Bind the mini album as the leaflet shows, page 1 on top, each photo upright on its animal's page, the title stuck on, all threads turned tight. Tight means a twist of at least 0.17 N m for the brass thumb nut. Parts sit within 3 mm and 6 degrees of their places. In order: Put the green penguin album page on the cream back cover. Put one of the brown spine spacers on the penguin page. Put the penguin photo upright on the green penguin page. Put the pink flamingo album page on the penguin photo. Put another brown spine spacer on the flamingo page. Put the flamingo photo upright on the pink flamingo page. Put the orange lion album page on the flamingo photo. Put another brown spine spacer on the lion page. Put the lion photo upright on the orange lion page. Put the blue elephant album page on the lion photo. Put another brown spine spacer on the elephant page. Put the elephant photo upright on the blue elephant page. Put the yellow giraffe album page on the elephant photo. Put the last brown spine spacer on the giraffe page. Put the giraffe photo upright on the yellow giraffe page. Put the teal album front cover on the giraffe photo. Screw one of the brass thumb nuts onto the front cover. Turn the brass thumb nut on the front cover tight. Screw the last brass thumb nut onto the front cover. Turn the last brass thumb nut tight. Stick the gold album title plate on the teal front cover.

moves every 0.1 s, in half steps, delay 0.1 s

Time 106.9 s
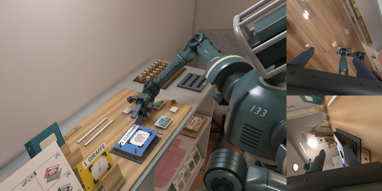C530 R493688523464526410512597523056e566621581 L535642344499600500472500596110e606600320

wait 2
R501500502
R505500509
R509500516
R512496522
R513490524
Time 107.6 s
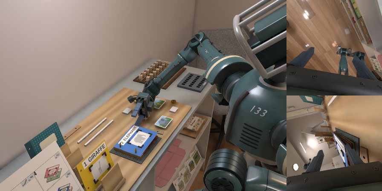C530 R494688524464526410511597523062e567621581 L535642344499600500472500596110e606600320

R510470520502498499500
R510456514506496498500
R515466502520486497500
R521488492538474494500
R523510485548468493500
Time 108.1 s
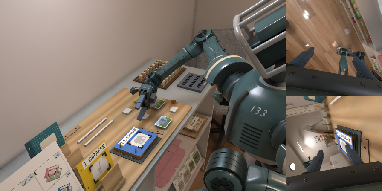C530 R498681529469533411511594531062e574616581 L535642344499600500472500596110e606600320

R522524484552466494500
R524530487556472491500
R525528491559480490466e486484495
R527524499561490488500e491482496
R526520505561504488500
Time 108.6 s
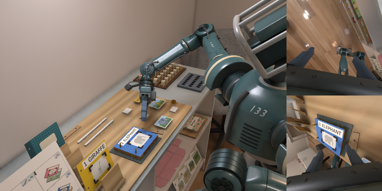C530 R505687525495575434504566575061e571610580 L535643344499600500472500596110e606600320

R526516512559516490500
R527514515558524491500
R528518517556528491500
R525524516550526495500
R515526510531518498500
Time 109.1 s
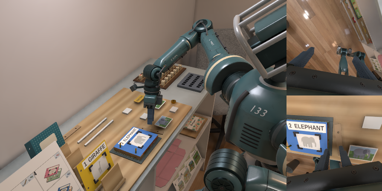C530 R512692528500599485522515596028e566605578 L535642344499600500472500596110e606600320

R505524505512508499500
R501516502504502499500
hold
hold
hold
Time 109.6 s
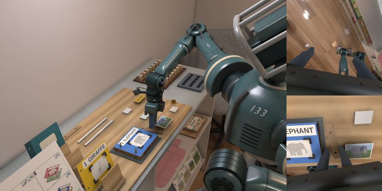C530 R514696529500600500530500595028e561610578 L535642344499600500472500596110e606600320

Re505508503
Re505516503
R500500500e505520503
Re507520504
Re505518503
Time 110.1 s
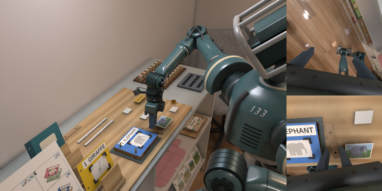C530 R514696529500600500530500595028e562612579 L535642344499600500472500596110e606600320

Re505518503
hold
Re505516503
hold
hold
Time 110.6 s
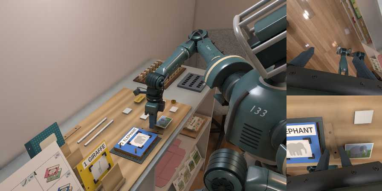C530 R514696529500600500530500595028e564617580 L535642344499600500472500596110e606600320

hold
hold
R500508500
R499518502
R499524502
R500526500
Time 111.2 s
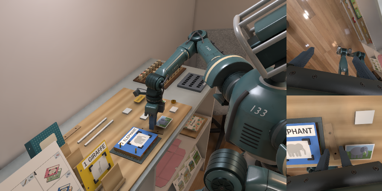C530 R514698530500600500530500595028e563618580 L535643344499600500472500596110e606600320

R500522500
R500518500
R500510500
hold
hold
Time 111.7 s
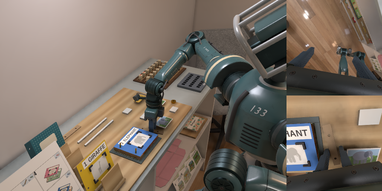C530 R514704530500600500530500595028e562619580 L535642344499600500472500596110e606600320

R500500500500500500472
hold
hold
hold
hold
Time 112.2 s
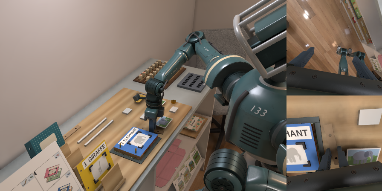C530 R514704530500600500530500595019e561619580 L535642344499600500472500596110e606600320

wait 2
R500490500
R500474500
R498450499
R493434489
R478440458500504500500
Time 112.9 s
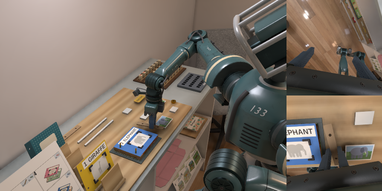C530 R514696529500600500530500595019e564617580 L535642344499600500472500596110e606600320

R459456426500510500500
R448476406500512500500
R443492397500512500500
R443498395500512500500e383558434
R446498399500512500500
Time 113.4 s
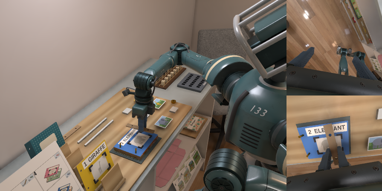C530 R501687506500600500539500592019e543630573 L535642344499600500472500596110e606600320

R453500411501512502500
R462506429498510501500
R476514459
R491520484
R499514496501500502500
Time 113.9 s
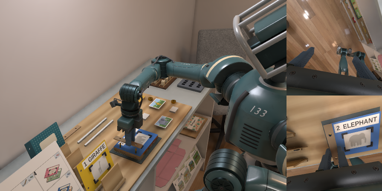C530 R491689488500600500546500589019e523639556 L535642344499600500472500596110e606600320

hold
hold
hold
R500502500
R502506499499500498500
R502508499
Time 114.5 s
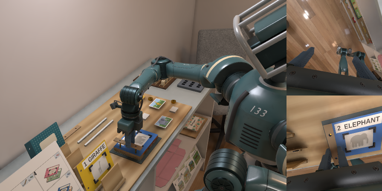C530 R491690488500600500546500589019e522640556 L535642344499600500472500596110e606600320

R500510500
R500510500
R501510502
R501510502
R501510502
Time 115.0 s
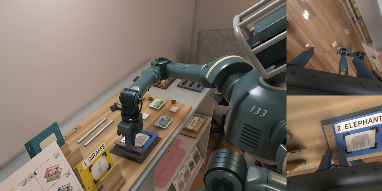C530 R491693488501600500546500589019e523641556 L535642344499600500472500596110e606600320

R500508500
R500506500
R499504498
hold
hold
R501502498
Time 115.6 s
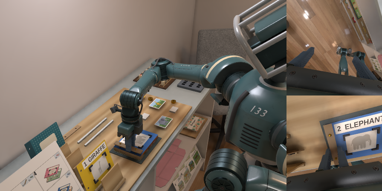C530 R491695488500600500547500589019e523641556 L535642344499600500472500596110e606600320

hold
R502502501
R502504501
R502506499
R500510500
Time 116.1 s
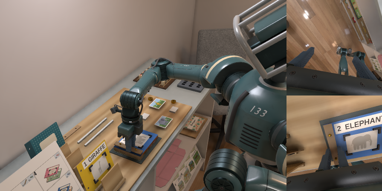C530 R491695488500600500546500589019e523642556 L535642344499600500472500596110e606600320

R500512500
R499510498
R499508498
hold
hold
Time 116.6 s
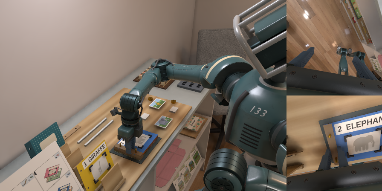C530 R491698488500600500546500589019e523642556 L535642344499600500472500596110e606600320

R500502500499500498511
hold
hold
hold
hold
hold
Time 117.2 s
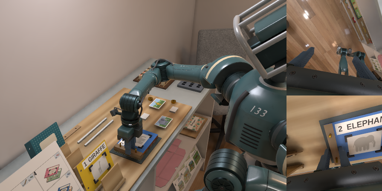C530 R491698487500600500546500589029e523643556 L535643344499600500472500596110e606600320

R501500504
R501490502
R501476504500498500539
R508458514500488500500
R520452530500476500500
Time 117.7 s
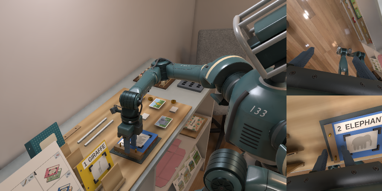C530 R492694488501600500545499589043e523642556 L535643344499600500472500596110e606600320

R535468553500458500500
R547490572500442500500
R551500581500436500500
R551502581500434500500
R552502579500434500500
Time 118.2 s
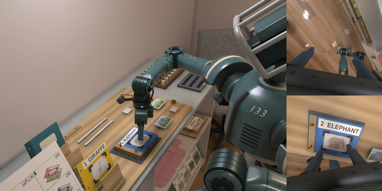C530 R503689506500600500498500600068e537633570 L535642344499600500472500596110e606600320

R551500580500436500500
R551500580500436500500
R552502579500434500500
R551500580500434500500e607444512
R551502580500436500500
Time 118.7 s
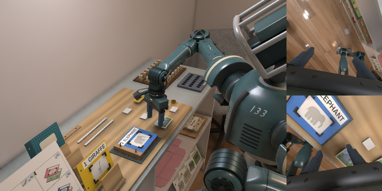C530 R517689528500600500440500580068e565617580 L535642344499600500472500596110e606600320

R547510572500442500500
R540518562501450498500
R523524539501468498500
R508526514500486500500
R503516503
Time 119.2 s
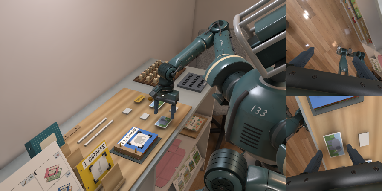C530 R527693544500600500412500547068e585606579 L535642344499600500472500596110e606600320

hold
R500500500
hold
hold
R498508501
R498518501
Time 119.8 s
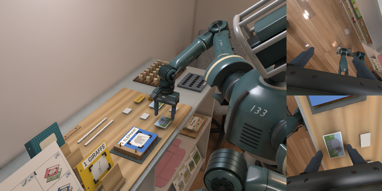C530 R527695544500600500411500547068e585606579 L535642344499600500472500596110e606600320

R498522501
R500524500
R500522500
R500516500
R500510500
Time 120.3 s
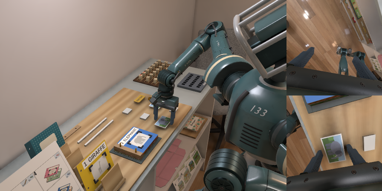C530 R527701544500600500411500547068e581607580 L535642344499600500472500596110e606600320

hold
hold
R500498500500500500460
R500498500500500500460
R500500500500500500460
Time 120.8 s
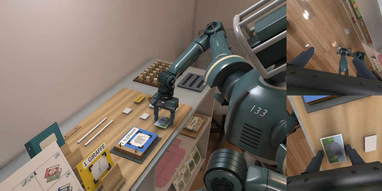C530 R527702544500600500412500547060e580608580 L535642344499600500472500596110e606600320

R500500500500500500460
R500500500500500500490
R500500500500500500490
R500500500500500500490
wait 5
R500488500
R497474497
R484462478
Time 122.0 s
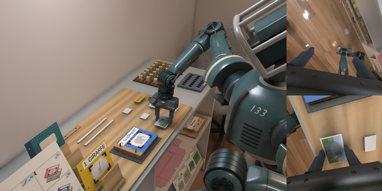C530 R527700544500600500412500547054e581607580 L535642344499600500472500596110e606600320

R469458455
R449474427
R433490404
R426498396
R429500397
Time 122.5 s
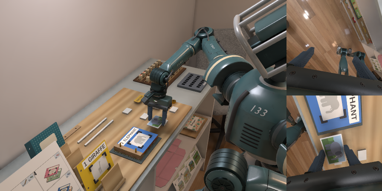C530 R516693528500600500412500547054e566616580 L535642344499600500472500596110e606600320

R438500409
R449504425
R467514453
R486520479
R498514494
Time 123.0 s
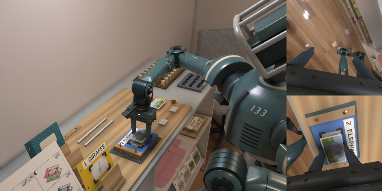C530 R501694506500600501412500547054e539633570 L535643344499600500472500596110e606600320

hold
hold
hold
R500502500
R498506501501500502500
R499506502
